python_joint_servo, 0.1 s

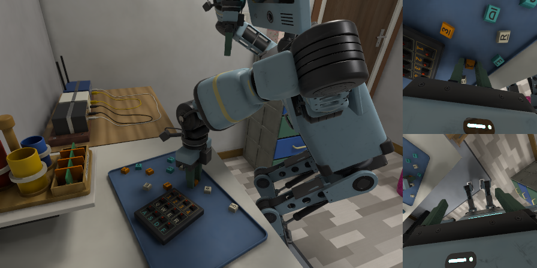R joints 154 2 -65 87 120 -114 98, 364 36 325, 0 0 -100, 0 -100 0, 110. L joints 11 125 6 121 109 -57 14, 425 399 19, 0 1 -100, -37 -93 -1, 27. Torso joints 269. Base. Camera 341 932 467, 11 -87 -48, -99 -14 2
right.servo_j([2.680, 0.039, -1.132, 1.522, 2.088, -1.998, 1.709])
right.gripper.move(0.110)
left.servo_j([0.193, 2.186, 0.105, 2.114, 1.898, -0.988, 0.238])
left.gripper.move(0.027)
torso.move(0.269)
base.move(0.000, 0.000, 0.000)

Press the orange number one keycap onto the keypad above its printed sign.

left.gripper.move(0.012)
